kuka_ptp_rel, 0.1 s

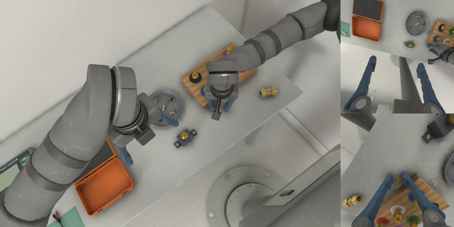R joints 69 28 -90 113 -145 106 -89, 411 -57 818, 0 0 -100, 63 78 0, 26. L joints 92 50 -64 129 -126 142 -149, 363 202 1113, 0 0 -100, 7 -100 0, 124. Camera 164 177 1665, 37 -8 -92, -57 -81 -15

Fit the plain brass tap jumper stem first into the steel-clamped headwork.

R: PTP_REL {A1 -0.01, A2 0.39, A3 -0.03, A4 0.54, A5 -0.05, A6 0.03, A7 0.13}
